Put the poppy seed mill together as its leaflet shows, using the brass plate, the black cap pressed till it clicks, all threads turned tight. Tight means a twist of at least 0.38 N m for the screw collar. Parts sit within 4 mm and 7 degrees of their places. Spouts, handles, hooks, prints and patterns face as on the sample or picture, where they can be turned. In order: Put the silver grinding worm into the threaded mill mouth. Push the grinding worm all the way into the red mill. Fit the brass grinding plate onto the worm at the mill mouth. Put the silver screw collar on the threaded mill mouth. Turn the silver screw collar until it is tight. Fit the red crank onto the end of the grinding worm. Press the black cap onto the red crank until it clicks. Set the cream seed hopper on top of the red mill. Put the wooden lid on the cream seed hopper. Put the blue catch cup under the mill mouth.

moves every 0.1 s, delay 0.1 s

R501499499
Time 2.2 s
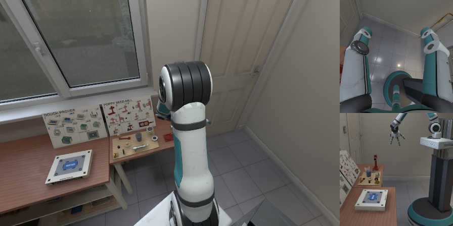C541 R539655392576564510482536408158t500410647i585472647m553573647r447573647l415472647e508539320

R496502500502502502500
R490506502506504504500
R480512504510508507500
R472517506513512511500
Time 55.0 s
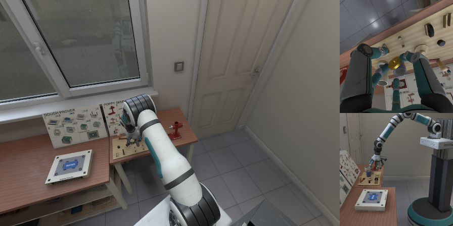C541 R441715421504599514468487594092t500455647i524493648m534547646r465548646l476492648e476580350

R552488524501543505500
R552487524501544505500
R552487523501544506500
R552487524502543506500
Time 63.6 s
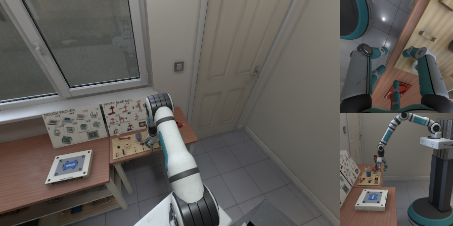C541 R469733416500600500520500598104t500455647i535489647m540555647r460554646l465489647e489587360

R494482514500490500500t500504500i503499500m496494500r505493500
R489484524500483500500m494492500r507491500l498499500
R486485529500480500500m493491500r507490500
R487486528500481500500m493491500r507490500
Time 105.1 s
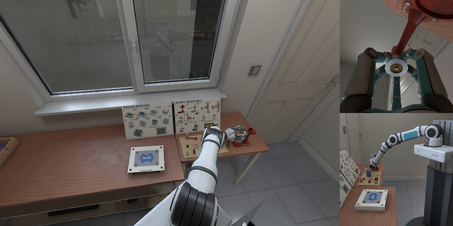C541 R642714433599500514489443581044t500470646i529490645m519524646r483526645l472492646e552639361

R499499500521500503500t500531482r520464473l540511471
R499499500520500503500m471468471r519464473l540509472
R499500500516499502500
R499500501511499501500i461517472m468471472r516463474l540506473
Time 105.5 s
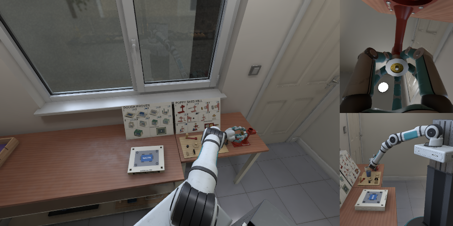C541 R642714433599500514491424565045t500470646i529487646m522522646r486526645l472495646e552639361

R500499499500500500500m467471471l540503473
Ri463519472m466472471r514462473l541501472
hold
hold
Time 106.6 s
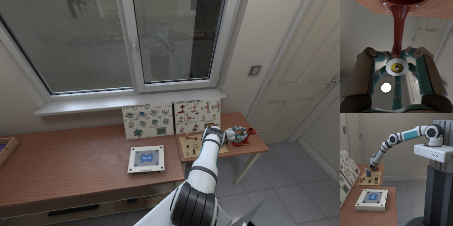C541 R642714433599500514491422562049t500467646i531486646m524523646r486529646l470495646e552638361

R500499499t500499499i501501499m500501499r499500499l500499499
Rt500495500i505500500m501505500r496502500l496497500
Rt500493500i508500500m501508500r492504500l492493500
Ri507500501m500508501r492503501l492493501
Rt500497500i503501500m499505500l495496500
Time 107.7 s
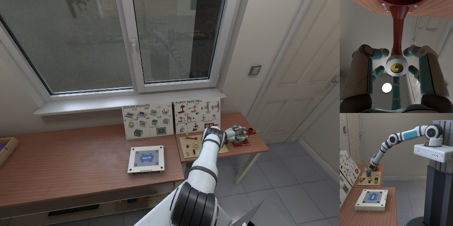C541 R642714433599500514491422562064t500460646i538487646m524532646r477532646l462488646e552639361

R486498497
R479491496
R477481495
R482464496
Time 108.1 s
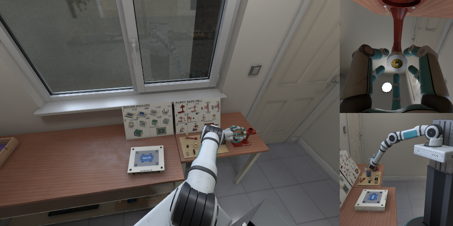C541 R636711432599500515491422561064t500460646i538487646m524532647r477532646l463488646e549630363

R492448497
R499438498
R501436497
R501442497
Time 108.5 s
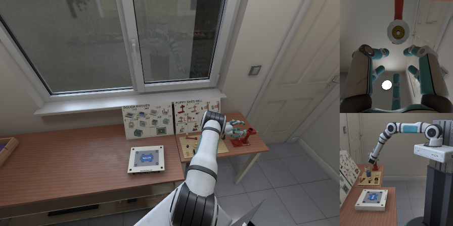C541 R632689431599500515491422562064t500460646i538487646m524532647r477532646l463488646e548605363

R500451498
R500463498
R500474499
R500485499
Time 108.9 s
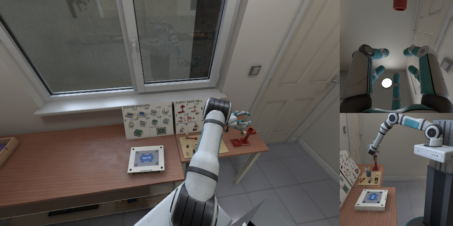C541 R633671430599500515491422562064t500460646i538487646m523532647r477532646l463488646e547591360

R500493499
hold
hold
hold
B499498500
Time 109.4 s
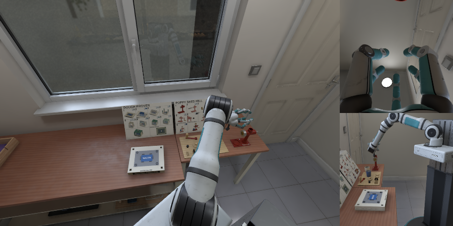C541 R633668430599500514491422562064t500460646i538487646m523532647r477532646l463488646e547590360

B498495500
B496491500
B495487500
B494483500
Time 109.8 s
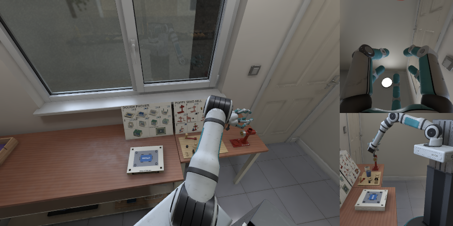C541 R633668431599500514491422562064t500460646i538487646m523532647r477532646l463488646e547590360

B492480500
B491477500
B490474500
B488471500
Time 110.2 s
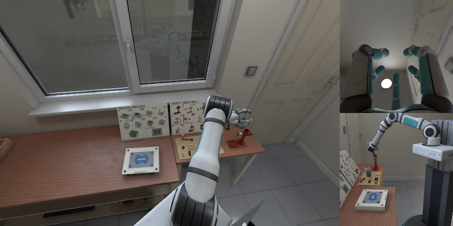C541 R633668431599500514491422562064t500460646i538487646m523532647r477532646l463488646e548590361

B487468500
R500499498 B486465500
B485462500
B484459500
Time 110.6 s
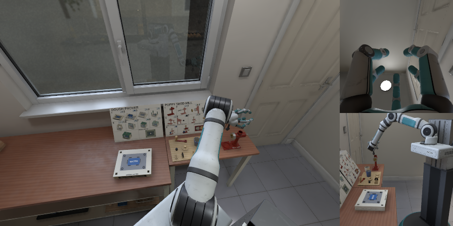C541 R633668431599500514491422562064t500460646i538487646m523532647r477532646l463488646e549590361

B483457500
B482455500
B481453500
B481452500
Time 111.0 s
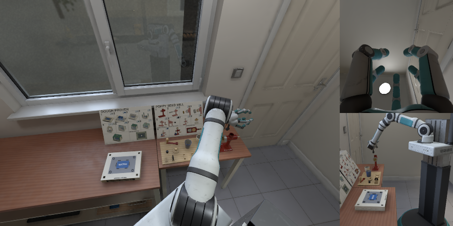C541 R633668431599500514491422562064t500460646i538487646m523532647r477532646l463488646e550590361

B481450500
B480449500
B479447500
B479447500
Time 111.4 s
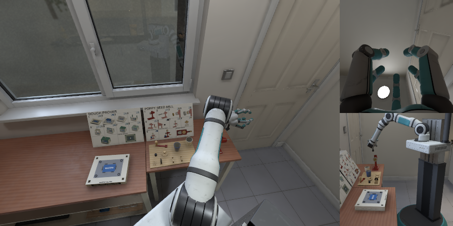C541 R633668430599500514491422562064t500460646i538487646m523532647r477532646l463488646e547590360

B479446500
B478446500
B478445501
B479446501
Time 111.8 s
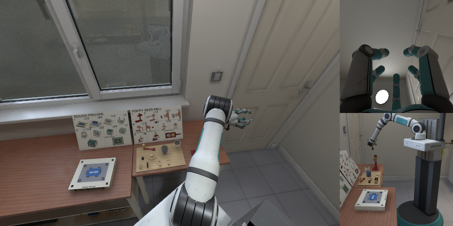C541 R633668430599500514491422562064t500460646i538487646m523532647r477532646l463488646e547590360

B479446500
B479447500
B479448500
B480449500
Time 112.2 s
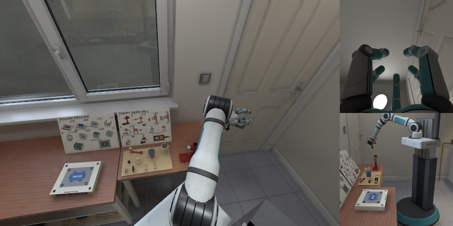C541 R633668430599500514491422562064t500460646i538487646m523532647r477532646l463488646e547590360

B480450500
B481451500
B481453500
B482456500
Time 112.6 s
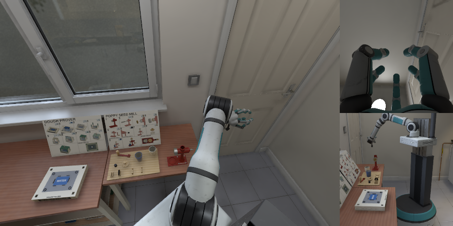C541 R632668430599500514491422562064t500460646i538487646m523532647r477532646l463488646e549590361

B483458500
B484460500
B485462500
B487465500
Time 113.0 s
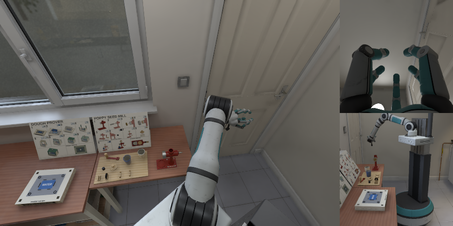C541 R632668430599500514491422561064t500460646i538487646m523532647r477532646l463488646e546590360

B488468500
B489471500
B489474500
B491478500
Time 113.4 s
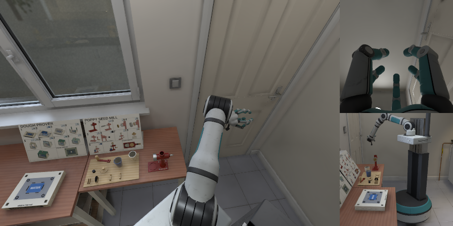C541 R632668430599500514491422562064t500460646i538487646m523532647r477532646l463488646e548590360

B492481500
B494484500
B495488500
B497491500
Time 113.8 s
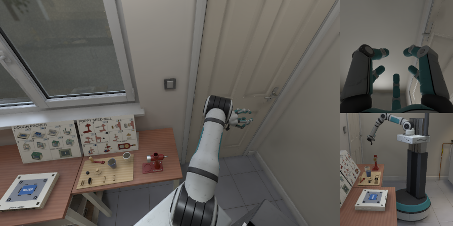C541 R632668430599500514491422562064t500460646i538487646m523532647r477532646l463488646e546590360

B498495500
hold
hold
R490500497496500502500t500499500
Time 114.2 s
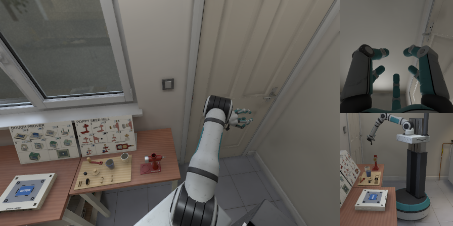C541 R632668430599500514491422562064t500460646i538487646m523532647r477532646l463488646e546590360

R480502496490501504500t500503500i497501500m498497500r502497500l503501500
R468504495484501506500t500506500i493502500m496494500r504494500l506502500
R458506493479501508500t500510500i490503500m494492500r506492500l509503500
R447507491474500510500t500511500i489504500m493490500r507491500l511503500
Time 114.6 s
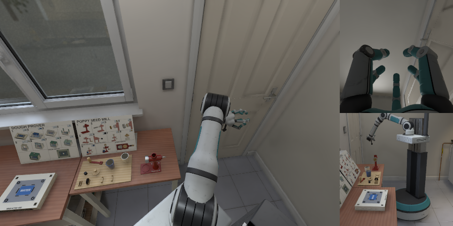C541 R625670429599507513496431572059t500462646i536488646m522530647r478530646l465489646e542586360

R440508490471498511500i493503500m497497500r504494500l507502500
R436508490470497512500t500507498i489504496m493490496r507490496l511503496
R436509489470496513500t500499500i499500500m499499500r500499500l500500501
R436509489471494514500t500502501i498500501m498498501r501499501l502501501
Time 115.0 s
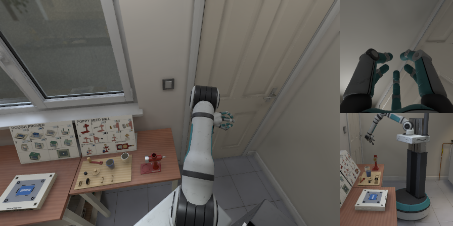C541 R596675425595530508501471596034t500474645i523493645m515520645r486520645l477492645e526574358

R436509489472492515500t500505498i492502497m495494497r505494497l507502497
R435509489474490515500t500519491i475508485m485479485r516479485l525508485
R435510489475489515500t500500501i501500501m501500501r500500501l499500501
R436510489475488516500t500501501i498501500m499498500r501498500l502501500
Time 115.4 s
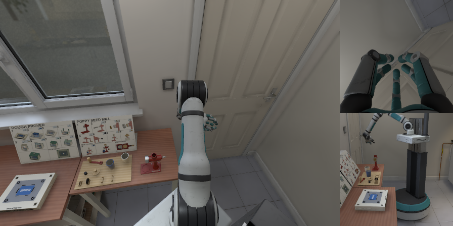C541 R568680421586551503490511599010t500484641i510496639m507509639r494509639l489496639e514567354

R436509490476487517500t500491505i514496507m508511507r492511507l487496507
R436509490478485517500
R436510490479484518500t500496502
R437510489480483518500
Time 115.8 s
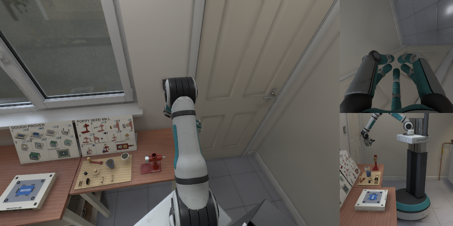C541 R543684417573568499468535588027t500477646i520493645m513517645r488517645l480493645e507564351

R437510490482482519500i501500501
R437510490483481519500
R437510490484480519500
R436510491486479520500
